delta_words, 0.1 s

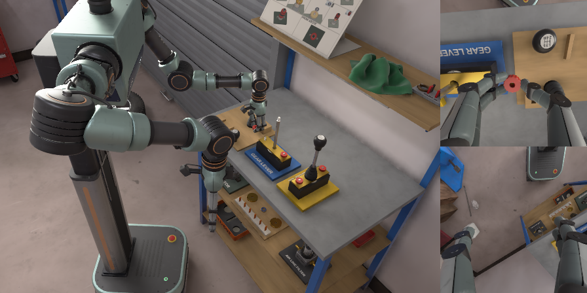R -3 772 621, 0 100 0, 3 0 100, 126, tips 0 -75 146, 12 74 147, -12 74 147. L 174 1038 1264, 0 100 0, -44 0 90, 19, tips 0 18 145, 12 -18 146, -12 -18 146. Base. Camera 1152, 1 68 74, 100 -2 0

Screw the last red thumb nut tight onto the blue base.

R right 0 tipaway 0i500500500m500500500 L right 33 up 12 near 35 cw 18 close 15t500480491i500516494m500515494 B500500500
